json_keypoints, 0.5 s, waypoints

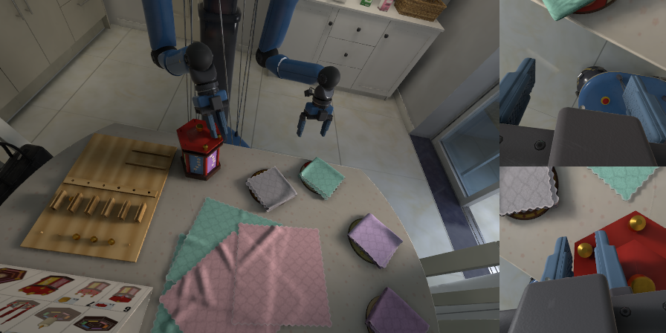R 443 -47 202, 52 24 -82, 42 -91 0, 27. L 365 340 107, 26 0 -97, 0 -100 0, 94. Base. Camera 965 -120 768, -55 22 -81, 16 98 15
{"right": {"points": [379.9, -76.0, 299.8, 432.7, -25.6, 201.6, 452.3, -68.1, 201.6]}, "left": {"points": [333.8, 339.4, 222.4, 364.7, 282.6, 106.4, 365.1, 396.6, 106.7]}, "base": [0.0, 0.0, 0.000]}

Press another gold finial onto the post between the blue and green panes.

{"right": {"points": [404.4, -103.6, 338.9, 457.8, -56.4, 239.2, 475.4, -102.9, 239.1]}, "left": {"points": [333.5, 339.5, 222.3, 364.5, 282.7, 106.3, 364.9, 396.7, 106.6]}, "base": [0.1, -0.1, 0.000]}
